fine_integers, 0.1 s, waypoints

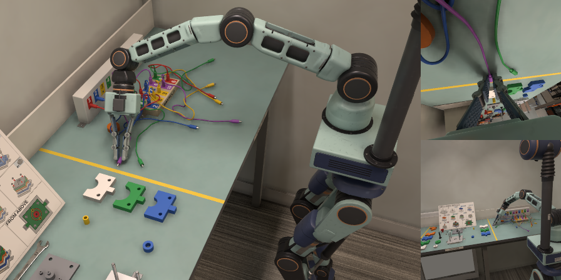R 642 306 955, -16 59 -79, -97 -26 0, 10. Base. Camera 27 1138 1928, 27 -69 -68, -93 -36 0
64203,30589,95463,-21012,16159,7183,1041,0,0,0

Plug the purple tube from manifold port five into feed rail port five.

64119,30448,97769,-21088,16086,7194,3,1,11,0
